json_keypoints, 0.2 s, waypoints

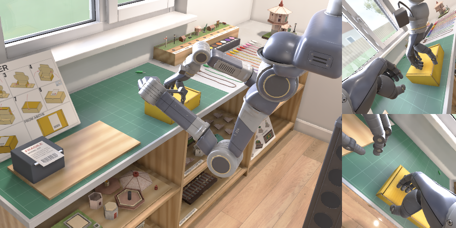R 549 17 842, -15 1 -99, 98 17 -14, 49, tips 15 14 124, 21 79 125, 4 79 125, -13 79 122, -27 81 109. L 556 145 902, 32 -35 -88, -61 64 -47, 15, tips 15 -32 124, 21 -62 125, 4 -62 125, -12 -63 121, -28 -65 109. Base. Camera -250 1116 1572, 51 -70 -50, -78 -62 6
{"right": {"points": [566.5, 15.5, 960.6, 514.8, 11.1, 847.0, 582.5, 22.8, 836.9], "thumb": [15.4, 14.5, 124.4], "index": [21.2, 78.9, 125.2], "middle": [3.9, 78.8, 125.0], "ring": [-12.6, 79.2, 121.9], "little": [-27.0, 81.3, 109.5]}, "left": {"points": [516.9, 186.1, 1008.1, 545.1, 155.8, 894.1, 566.6, 133.3, 910.8], "thumb": [15.1, -31.7, 124.2], "index": [20.9, -62.1, 125.2], "middle": [4.4, -62.0, 125.3], "ring": [-12.0, -62.5, 121.3], "little": [-27.7, -64.7, 109.3]}, "base": [0.0, 0.0, 0.000]}

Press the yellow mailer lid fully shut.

{"right": {"points": [566.2, 16.1, 954.0, 514.1, 11.4, 840.5, 581.9, 23.1, 830.3], "thumb": [15.5, 13.9, 124.4], "index": [21.2, 79.9, 125.9], "middle": [3.9, 79.2, 124.8], "ring": [-12.5, 79.4, 121.9], "little": [-27.0, 81.5, 109.4]}, "left": {"points": [517.0, 186.0, 1008.0, 545.2, 155.7, 894.1, 566.5, 133.4, 910.7], "thumb": [15.2, -31.2, 124.2], "index": [20.9, -62.2, 125.2], "middle": [4.5, -61.5, 124.5], "ring": [-12.5, -62.7, 121.5], "little": [-27.7, -64.6, 109.3]}}
